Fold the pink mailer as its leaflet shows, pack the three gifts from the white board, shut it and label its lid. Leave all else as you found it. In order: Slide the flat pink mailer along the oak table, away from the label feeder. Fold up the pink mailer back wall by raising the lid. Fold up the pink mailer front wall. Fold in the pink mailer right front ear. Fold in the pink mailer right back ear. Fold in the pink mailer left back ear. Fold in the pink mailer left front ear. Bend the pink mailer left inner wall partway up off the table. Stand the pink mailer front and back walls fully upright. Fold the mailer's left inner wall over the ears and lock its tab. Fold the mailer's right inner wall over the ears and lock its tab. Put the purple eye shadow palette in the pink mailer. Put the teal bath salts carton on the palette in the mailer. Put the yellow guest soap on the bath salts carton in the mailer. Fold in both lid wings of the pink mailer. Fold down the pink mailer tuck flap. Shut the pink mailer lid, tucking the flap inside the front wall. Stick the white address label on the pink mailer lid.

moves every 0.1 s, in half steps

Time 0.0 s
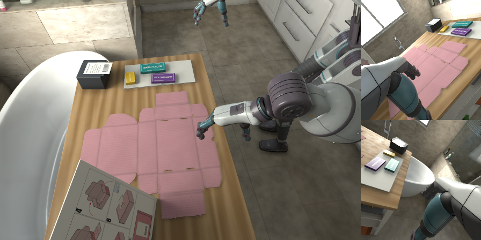C554 R535650501500600501401500517119t521486652i530630654m506630655e584603609 L532653342500600500599500484119t521513652i530370654m506370654e661642341

hold
B500501500
B499503501
B499506502
B498509504
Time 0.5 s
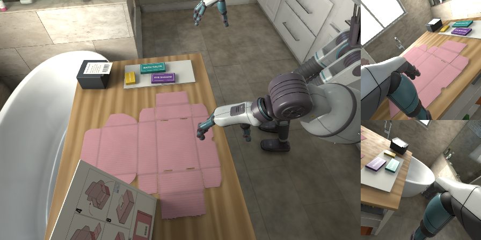C554 R535650500500600501401500517119t521486652i530630654m506630655e584603608 L533653340500600500599500484119t521513652i530370654m506370654e661642340

B497513505
B496516506
B496519507
B495522509
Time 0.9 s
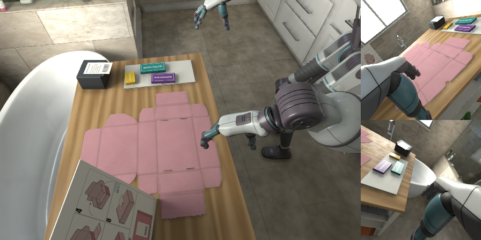C554 R535650491500600501401500515119t521486652i530630654m506630655e583603600 L535653332500600500599500486119t521513652i530370654m506370654e664642334

B494525510
B494527511
B493529511
B493532512
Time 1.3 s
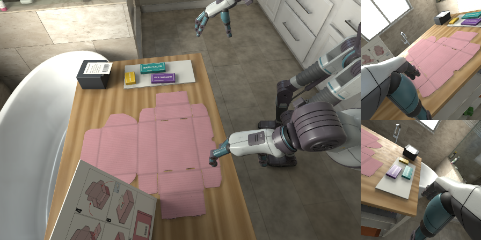C554 R536650476500600501401500512119t521486652i530630654m506630655e580603586 L541653316500600500599500489119t521513652i530370654m506370654e669642322

B492534513
B492536514
B491537515
B491539515
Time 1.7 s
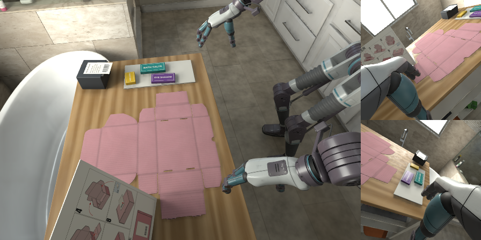C554 R538650456500600501400500508119t521486652i530630654m506630655e577603568 L548653296500600500600500492119t521513652i530370654m506370654e677642307

B490540516
B490541516
B490542516
B490543516
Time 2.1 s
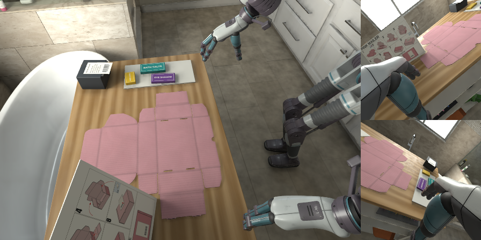C554 R541650432500600501400500504119t521486652i530630654m506630655e575603546 L559653274500600500600500497119t521513652i530370654m506370654e686642290

B490543516
B490543517
B490542517
B490542517
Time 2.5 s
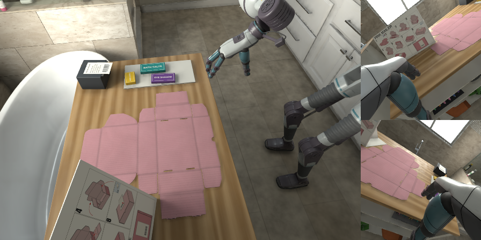C554 R545650408500600501400500499119t521486652i530630654m506630655e574603523 L570653250500600500600500501119t521513652i530370654m506370654e697642273

B490541516
B491540515
B491539515
B491538515
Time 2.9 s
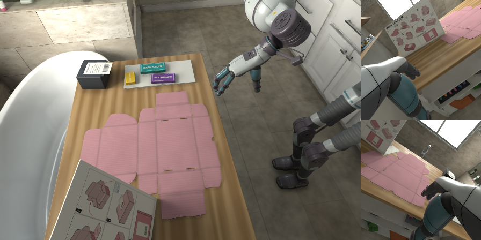C554 R550650385500600501400500495119t521486652i530630654m506630655e574603501 L582653229500600500600500506119t521513652i530370654m506370654e707642257

B491536514
B492534513
B493532512
B493530512
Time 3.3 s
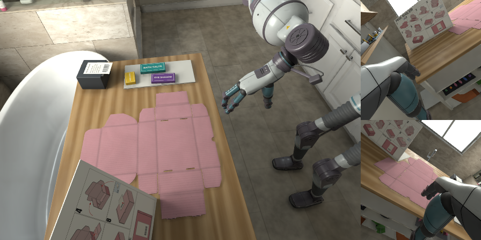C554 R555650365500600501400500491119t521486652i530630654m506630655e574603483 L593653211500600500600500510119t521513652i530370654m506370654e717642243

B494527511
B494524510
B495522508
B496519507
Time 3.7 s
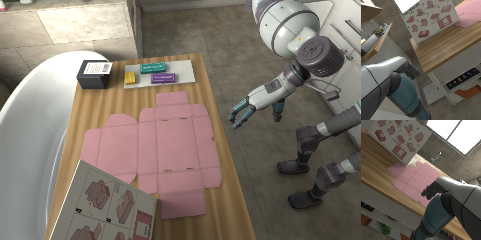C554 R559650351500600501401500488119t521486652i530630654m506630655e575603469 L601653198500600500599500512119t521513652i530370654m506370654e725642234

B497516506
B497513505
B498510504
B498507502
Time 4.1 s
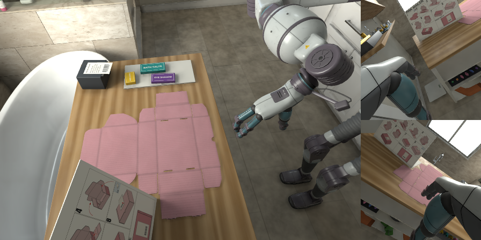C554 R561650344500600501401500487119t521486652i530630654m506630655e576603462 L606653191500600500599500514119t521513652i530370654m506370654e729642229

hold
hold
hold
hold
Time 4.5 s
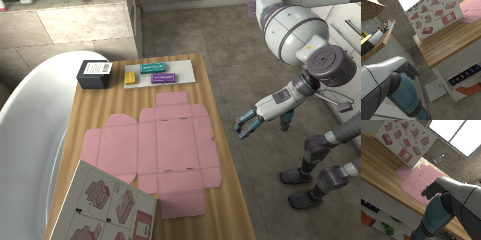C554 R562650343500600501401500487119t521486652i530630654m506630655e576603461 L607653190500600500599500514119t521513652i530370654m506370654e729642228

hold
hold
hold
hold
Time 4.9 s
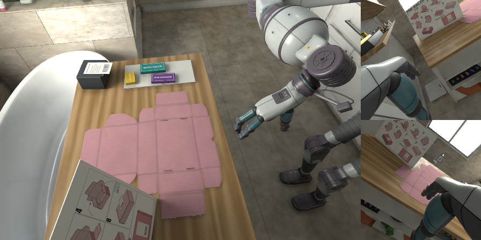C554 R562650343500600501401500487119t521486652i530630654m506630655e576603461 L607653190500600500599500514119t521513652i530370654m506370654e729642228

hold
Li500499500
Lt500506498i500493497m500496498
Lt498515493i500482490m500488493
Lt499524485i500475483m500477485
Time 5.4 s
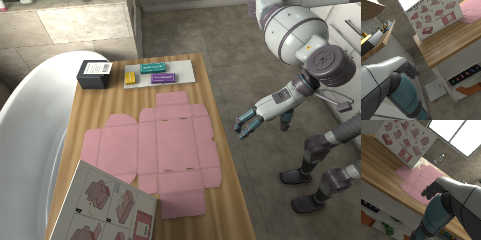C554 R562650343500600501401500487119t521486652i530630654m506630655e576603461 L606653190500600500599500514119t521519650i530367652m506366652e729642228

Lt506526480i500475480m500476482
Lt505517485i500484485m500485487
Lt500508491i500492491m500492491
Li500496496m500495495
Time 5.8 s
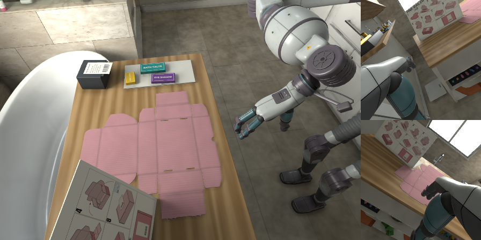C554 R562650343500600501401500487119t521486652i530630654m506630655e576603461 L606653190500600500599500514119t525544631i530342633m506344635e729642228

hold
R488502505t500502501i500498501m500498500 L491502512
R447504519498502496500t500505501i500494501m500494500 L466506542i500500499
R406508535496506492500t500509501i500491501m500491500e512492539 L438510575
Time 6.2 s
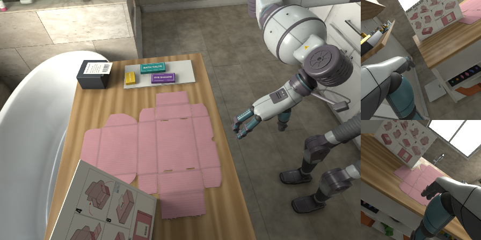C554 R558650344501600501401501487118t521489652i530627654m506628654e577603463 L604653193500600500599500514119t522544630i530340631m506340632e728642228

R381512543497508490500t500510501i500490500m500489500e512490541 L423512592
R379512543497506490500t500511500i500490500m500489500e510490535 L421512594500502500500
R384512542495506490500t500511500i500490500m500489500e509494527 L425516592
R384508542494506492500t500511500i500490500m500489500e505494520 L427514590
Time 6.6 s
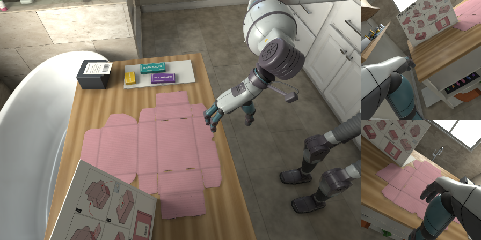C554 R535652353509600499401509491092t522502653i530614655m506615654e579601470 L589656211501600500599499513119t522544630i530340630m506340632e719642226

R384510542496506492500t500511500i500489500m500489500e503496510 L425514590
R384510542496506492500t500511500i500489500m500489500e500496500 L423512592
R384512542494508492500t500501500i500499500m500499500e496494494 L423512592500502502500
R384514542494508492500t500509500i500495500m500497500e493498488 L425514594
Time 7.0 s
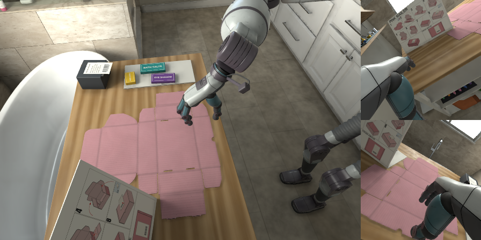C554 R512655361516599496401516496068t522513653i530602655m506603655e578600470 L573659229501600499599499513119t522544630i530340630m506340632e706643225

R384512542496508492500t500499500i500498500m500498500e489498477 L425514592
R384510540496506492500t500503500i500495500m500495500e488494467 L425512590
R384512542496506492500t500503500m500498500e486494459 L425514590e412536541
R384512542496506494500t501516498i500490499m500495499e483494451 L425512592502502502500e409538547
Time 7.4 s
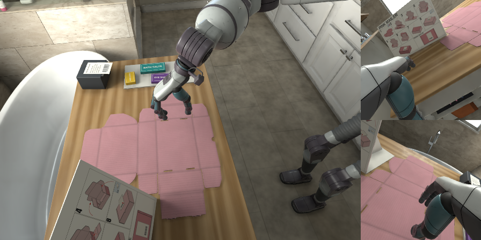C554 R489657369523597493403523499064t522515653i530599655m506600655e576599463 L558661248501600500599499513119t522544630i530340630m506340632e688649230

R384514542496508494500t500501500i500499500m500498500e481492439 L425514592
R388514540496508494500t500498500i500501500e478490425 L427514588
R396510534496506494500e479486415 L431510580
R406512531498504494500e479484403 L440510575
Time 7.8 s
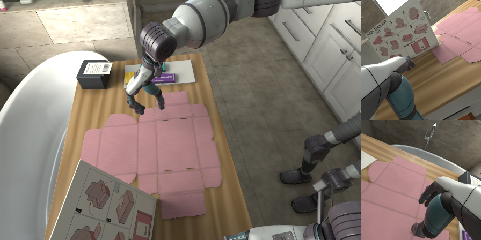C554 R467659377529595489405529503059t522518653i530597655m506598654e572597448 L543664266500600500599500512119t522544630i530340630m506340632e670655240

R433510522500504496500e486486419 L438512575500502500500
R467502510e494490460 L431512582
Re500498494 L427512590
L427510594
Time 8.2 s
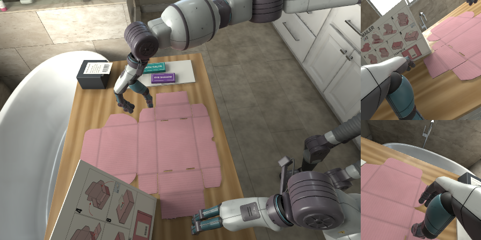C554 R459660380531594488405532505060t522518653i530598655m506598655e570595437 L530667282501600500599499511119t522544630i530340630m506340632e655658251

R500500500500500502500 L425510592
L425514590
L425516590500502502500
L425514590
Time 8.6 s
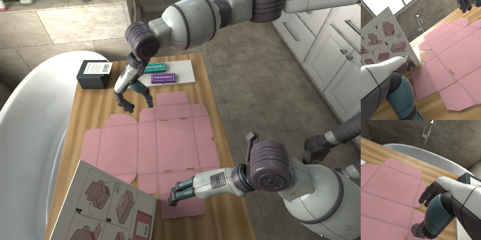C554 R459660380530595488405531505060t522518653i530598655m506598655e570595438 L515669300501600500599499511119t522544630i530340630m506340632e639658265

L425512592
L425512592
R500500502 L425514592
L425514590
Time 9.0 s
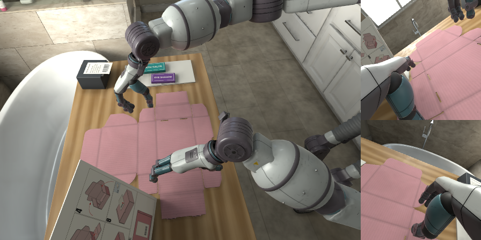C554 R459660380530595488405531505060t522518653i530598655m506598655e570595438 L499672319501600500599499510119t522544630i530340630m506340632e625656281

L425514590
L425514588500502504500
L444510567
L472506533
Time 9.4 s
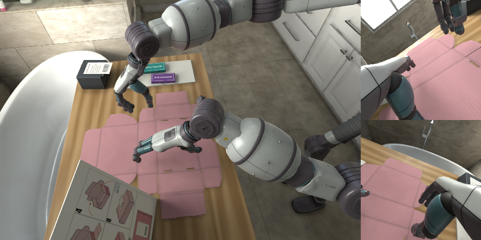C554 R459660380530595488405531505060t522518653i530598655m506598655e570595438 L485674336501600500600499509119t522544630i530340630m506340632e613650296

hold
L500500496
hold
L500500500500500500500
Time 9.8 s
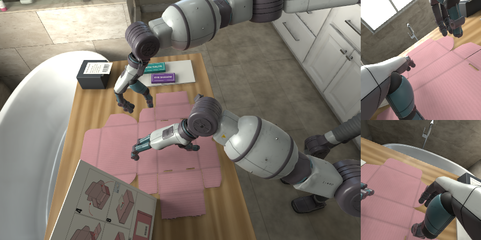C554 R459660380530595488405531505060t522518653i530598655m506598655e570595438 L484674336500600500600500510119t522544630i530340630m506340632e613650297

Re502514496
Re506528492 Le498496494
Re507536486
Re507534484
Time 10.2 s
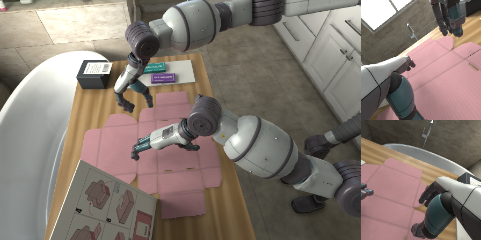C554 R459660380530595488405531505060t522518653i530598655m506598655e570599437 L484675337500600500600500510119t522544630i530340630m506340632e613650296

Re507532482
R500502502e507532482
Re507530480
Re507530476
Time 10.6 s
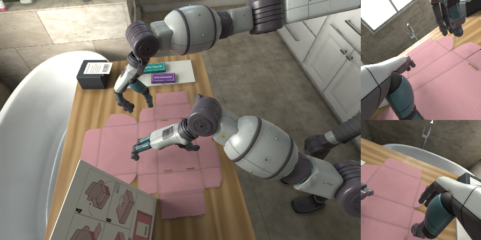C554 R459660380530595488405531505060t522518653i530598655m506598655e572606433 L484674337500600500600500510119t522544630i530340630m506340632e613650296

Re509528474
R500502500e510526472
Re508524472
Re508522470
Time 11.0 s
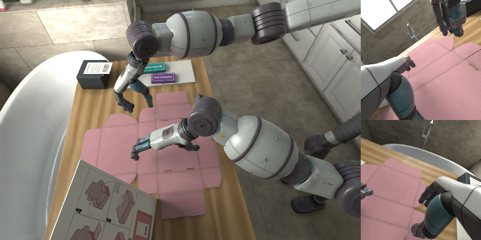C554 R459660380530595488405531505060t522518653i530598655m506598655e573611428 L484674336500600500600500510119t522544630i530340630m506340632e613650296

Re508522468
Re507514474
hold
hold
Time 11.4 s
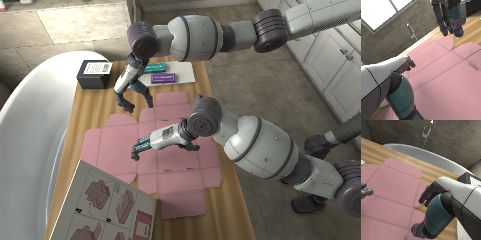C554 R459660380530594488405531505060t522518653i530598655m506598655e574614423 L484675336500600500600500510119t522544630i530340630m506340632e613650296

hold
hold
R500500500 L500534502
L498562502
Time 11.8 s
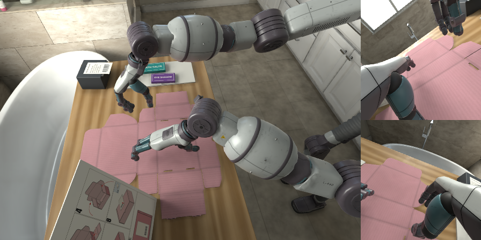C554 R459660380530595488405531505060t522518653i530598655m506598655e574614423 L484678337500600500600500509119t522544630i530340630m506340632e613650296

L500566502
L498538500
L500522500
L502524500
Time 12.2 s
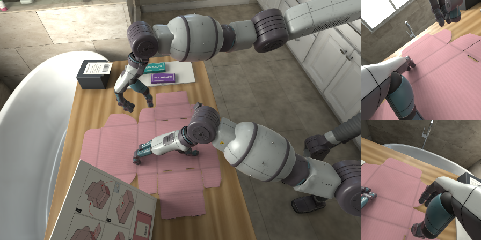C554 R459660380530595488405531505060t522518653i530598655m506598655e574614423 L484685337499600500600501510119t521545630i530340630m506339631e615652297

L502524500
L502524498
L508524498
L518522499500500498500
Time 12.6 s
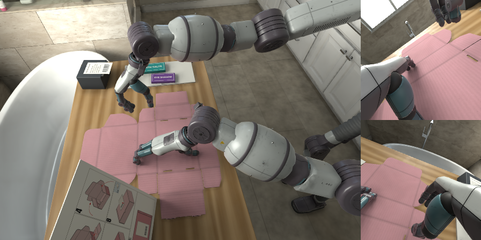C554 R459660380530595488405531505060t522518653i530598655m506598655e575614423 L484685337500600500600500510119t521545630i530340630m505338630e615653298

L540522500500498498500m501501502
L562522501m501504503e542530462
L574520502e549532455
L576520502m500507504e552534461
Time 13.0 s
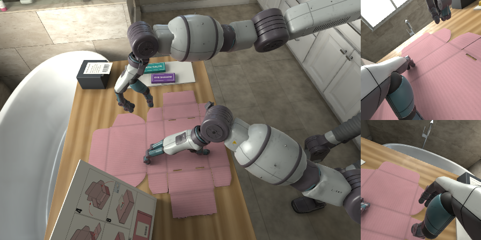C554 R459660380530595488405531505060t522518653i530598655m506598655e574614423 L495685338500600500599500510119t521545629i530339629m506335629e621656292

L574520504500498500500i500502502m500508504
R496504502 L572520504m500509505
R498516504 L572520502
R498528504 L574520502500498500500t501498501m500510505
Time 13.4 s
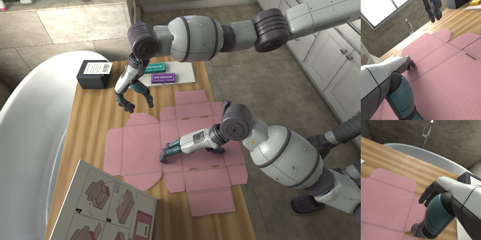C554 R459662380530595488405531505060t522518653i530598655m506598655e575614423 L509685338500600500599500511119t522545629i530339630m506336629e630663288

R498536504 L574522502i500503501m500511505
R498536506 L570522502500498498500t500498502i499503502m500512506
R500526506 L546522501
L522522501m500513506
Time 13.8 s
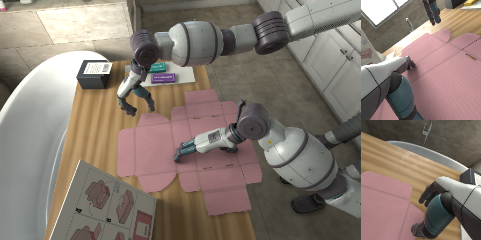C554 R459668381530595488405531505060t522518653i530598655m506598655e575616423 L519685339500600500599500512119t522545629i530340630m506336630e638667285

Lm500514506
Lt499497502m500515507
Lm500515507
Lm500516507
Li500502501m500517507
R496502498
Lm501518507
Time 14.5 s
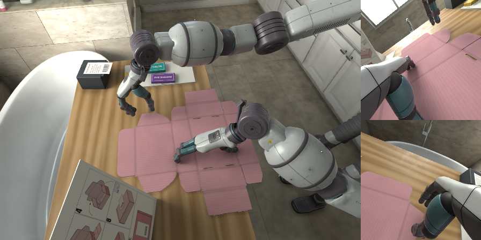C554 R459668381530595488405531505060t522518653i530598655m506598655e576616423 L519685339500600500599500512119t522545629i529340630m505336630e638668285

Lt499496503i501502502m501519508
hold
Lm501520508
Lt498496503m500521508
L508522500
L510522501m500522508
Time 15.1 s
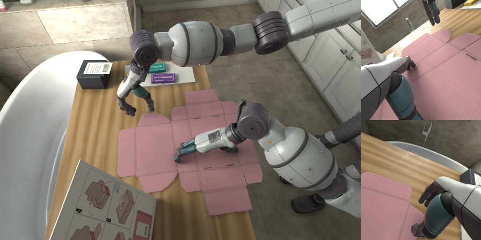C554 R459668381530595488405531505060t522518653i530598655m506598655e575616423 L519685339500600500599500513119t522545629i530341631m506337630e638668285

L510522501t498495503
L510522501i500501500m501522508
L510522501
Lt499495504m501522509
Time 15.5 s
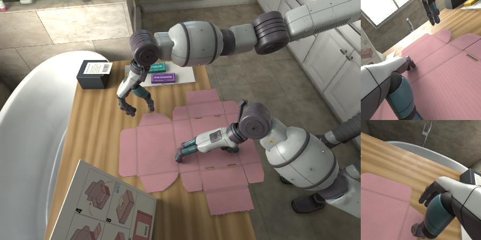C554 R459668381530595488405531505060t522518653i530598655m506598655e575616423 L520685339499600500599501513119t521545629i530342631m506339630e639668284

L508516500500502504500m501522509
L510506501497502516500e529512482
R498508500 L510496501497500526500i500499500e539516476
R498518500 L508488498496498534500t499494504
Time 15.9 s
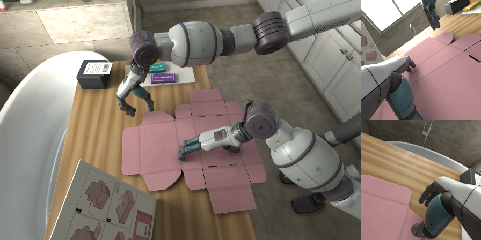C554 R459668381530595488405531505060t522518653i530598655m506598655e575616423 L521682339489599499599511512119t521545629i530341631m506346635e642669282

R500528500 L508484498496498536500i500499499m500515504
R502532500 L508482500496500536500m500511502
R502526502 L506486500496500530500m500507501
R500516502 Li500499500m500504501
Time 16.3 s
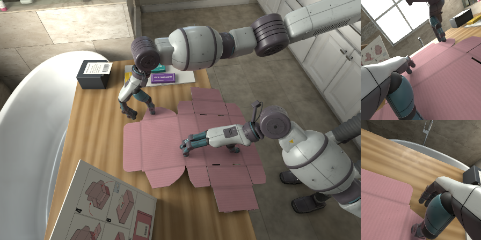C554 R459673381530595488405531505061t522517653i530598655m506598655e576618423 L521678339471596497595529512119t520544630i530341630m506355637e649672279

L500500500497500510500m500498499
Lt500496503m500487495
Lm500485494
hold
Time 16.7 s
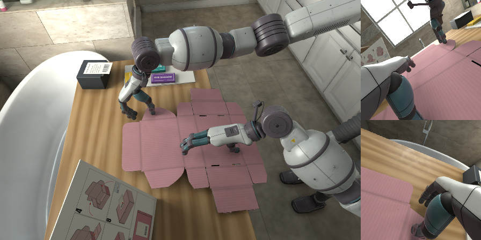C554 R459674381530595488405531505061t522517653i530598655m506598655e576618422 L521677339470595496595530512119t520543630i530340630m506343633e650672279

Lt501497503
hold
R500506500
Lt501497503
hold
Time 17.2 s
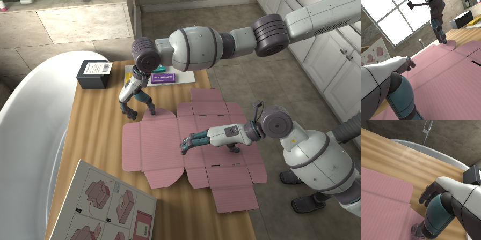C554 R459674381530595488405531505061t522517653i530598655m506598655e576618423 L521677339470595496595530512119t521544630i530340630m506340632e650672279

hold
R516502499 Lt501496503
R534504500
R548506503 Lt501496503
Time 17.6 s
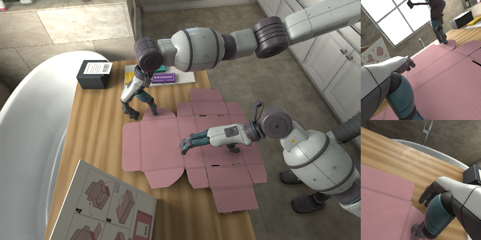C554 R462674381530595488405531505061t522517653i530598655m506598655e578623425 L521677339470595496595530512119t521545630i530340630m506340632e650672279

R548504503
R546504501500498498500
R542504498 L498506498t502497503
R528502500 L498492498
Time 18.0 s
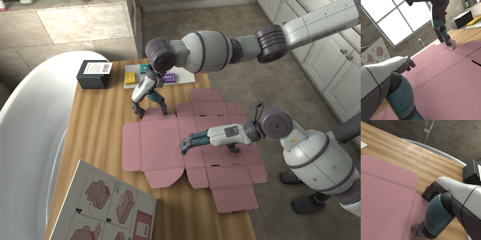C554 R472674382530595489405530504061t522517653i530600655m506598655e584634432 L521677339470595496595530512119t521544630i530340630m506340632e650672279

L498476500
L498462500
L502460500500502504500t500498501i500502502m500501502
L504470498492512504500t499496503i500506506m500505505
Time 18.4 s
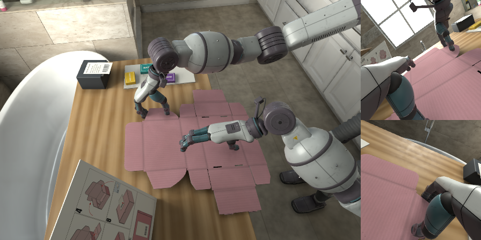C554 R473675381531595489405531504061t522517653i530598655m506598655e585635432 L521671339468595496594532511119t523541633i530340631m506340632e648671279

L508480498482524507500t499494507i500509509m500508508e497476454
L508488496476530507500t499491508i500511509m500511509e499470440
L508490496478532507500t500489508i500512509m500511509
L508486496478532507500t500490506i500512509m500511509
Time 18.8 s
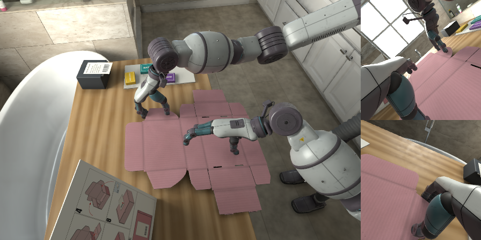C554 R473675381531594489405531504061t522517653i530598655m506598655e585635432 L522667338462592489592537489119t522533641i530352641m506351642e648666269

L510488497477532509500i500511508m500511508
L510490495478534507500i500511508m500512508
L512492495478534507500t500498502i500511507m500512507
L512496493478532507500t500498501i500506503m500505503
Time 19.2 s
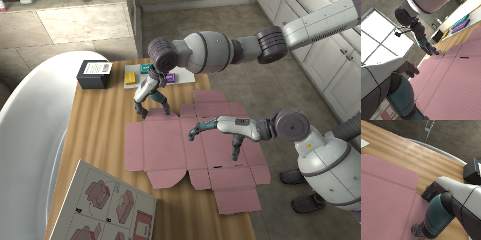C554 R473675381531594489405531504061t522517653i530598655m506598655e585635432 L524665337454587483585537462119t522525646i530364651m506365652e648659258

L514504493478532507500t500495503i500506503m500505503
L512508493478532507500t500493504i500502501m500502501
L510512495478532507500t500492505m499500500
L510518495478532507500t500494501i500504501m500503500e505454450
